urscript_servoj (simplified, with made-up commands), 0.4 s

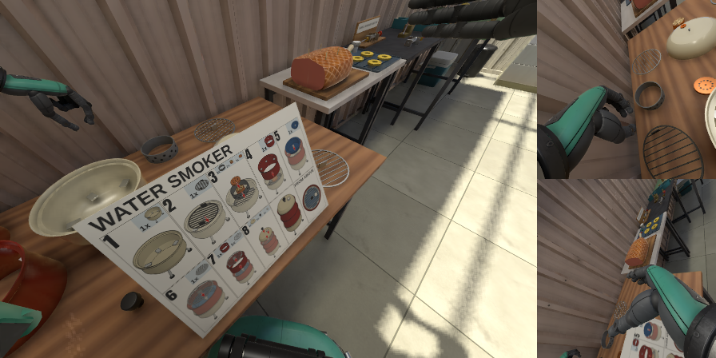R joints 71 60 -20 138 -118 67 -50, 489 -100 436, 39 91 -16, 89 -41 -18, 96, tips 15 -12 123, 21 106 124, 4 106 125, -13 107 122, -28 104 102. L joints 65 65 -5 56 75 -90 -46, 539 611 195, 2 0 -100, -93 36 -2, 20, tips 15 -29 124, 24 -65 125, 6 -64 125, -10 -40 66, -21 -39 59. Torso joints 155. Base. Head 10 36. Camera 191 14 449, 64 14 -76, 16 -99 -4
right: servoj([1.2323, 1.0458, -0.3459, 2.4018, -2.0584, 1.1738, -0.8780])
right: rq_move(0)
right: set_thumb([0.015, -0.012, 0.123])
right: set_index([0.021, 0.106, 0.124])
right: set_middle([0.004, 0.106, 0.125])
right: set_ring([-0.013, 0.107, 0.122])
right: set_little([-0.028, 0.104, 0.102])
left: servoj([1.1261, 1.1304, -0.0956, 0.9757, 1.3111, -1.5778, -0.7980])
left: rq_move(201)
left: set_thumb([0.015, -0.029, 0.124])
left: set_index([0.024, -0.065, 0.125])
left: set_middle([0.006, -0.064, 0.125])
left: set_ring([-0.010, -0.040, 0.066])
left: set_little([-0.021, -0.039, 0.059])
set_torso([0.155])
set_base([0.000, 0.000, 0.0000])
set_head([0.1683, 0.6212])

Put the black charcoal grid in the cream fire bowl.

left: servoj([1.0297, 1.1283, -0.0582, 0.9916, 1.3344, -1.5291, -0.8114])
left: rq_move(203)
left: set_index([0.024, -0.064, 0.125])
left: set_middle([0.007, -0.064, 0.125])
left: set_ring([-0.010, -0.041, 0.066])
set_base([0.000, 0.000, -0.0002])
